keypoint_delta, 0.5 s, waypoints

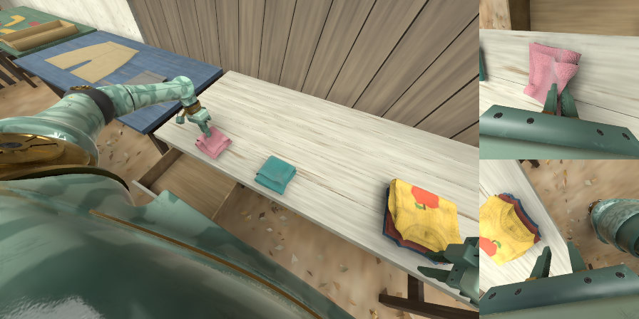R 432 432 5, 7 99 12, -73 13 -67, 32. L -147 540 505, 29 94 -19, -73 35 59, 9. Base. Head 32 56. Camera 1374, 0 83 56, 100 0 0

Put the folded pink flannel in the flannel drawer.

R500500500 L530428464495500502490505508 B500500500
